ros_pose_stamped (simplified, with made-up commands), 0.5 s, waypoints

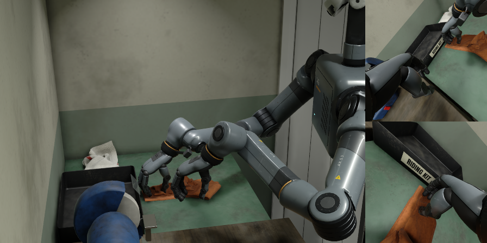R 636 -69 869, -4 0 -100, 96 26 -4, 32, tips 16 22 124, 26 71 124, 6 71 125, -15 72 121. L 509 145 984, -1 0 -100, -97 23 1, 35, tips 17 -21 124, 26 -72 125, 6 -73 125, -15 -72 121. Base. Camera 480 1431 1732, 4 -92 -38, -100 -3 -2
right_pose: {position: {x: 0.6360, y: -0.0694, z: 0.8691}, orientation: {x: -0.607, y: -0.794, z: 0.011, w: 0.016}}
right_gripper: {position: 0.0318}
right_thumb: {thumb_x: 0.0164, thumb_y: 0.0225, thumb_z: 0.1238}
right_index: {index_x: 0.0257, index_y: 0.0709, index_z: 0.1243}
right_middle: {middle_x: 0.0056, middle_y: 0.0707, middle_z: 0.1245}
right_ring: {ring_x: -0.0148, ring_y: 0.0715, ring_z: 0.1208}
left_pose: {position: {x: 0.5090, y: 0.1455, z: 0.9839}, orientation: {x: 0.622, y: -0.783, z: -0.005, w: 0.002}}
left_gripper: {position: 0.0354}
left_thumb: {thumb_x: 0.0168, thumb_y: -0.0209, thumb_z: 0.1237}
left_index: {index_x: 0.0258, index_y: -0.0723, index_z: 0.1245}
left_middle: {middle_x: 0.0056, middle_y: -0.0731, middle_z: 0.1246}
left_ring: {ring_x: -0.0149, ring_y: -0.0725, ring_z: 0.1208}
base: {forward: 0.0000, left: 0.0000, turn_left: 0.000}

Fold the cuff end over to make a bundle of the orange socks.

right_pose: {position: {x: 0.6321, y: -0.0701, z: 0.8666}, orientation: {x: -0.607, y: -0.794, z: 0.011, w: 0.016}}
right_gripper: {position: 0.0185}
right_thumb: {thumb_x: 0.0167, thumb_y: 0.0308, thumb_z: 0.1235}
right_index: {index_x: 0.0255, index_y: 0.0650, index_z: 0.1244}
right_middle: {middle_x: 0.0056, middle_y: 0.0630, middle_z: 0.1245}
right_ring: {ring_x: -0.0146, ring_y: 0.0641, ring_z: 0.1208}
left_pose: {position: {x: 0.5089, y: 0.1448, z: 0.9839}, orientation: {x: 0.622, y: -0.783, z: -0.005, w: 0.002}}
left_gripper: {position: 0.0352}
left_thumb: {thumb_x: 0.0168, thumb_y: -0.0210, thumb_z: 0.1237}
left_middle: {middle_x: 0.0056, middle_y: -0.0730, middle_z: 0.1245}
left_ring: {ring_x: -0.0148, ring_y: -0.0726, ring_z: 0.1208}
base: {forward: 0.0001, left: 0.0000, turn_left: 0.000}
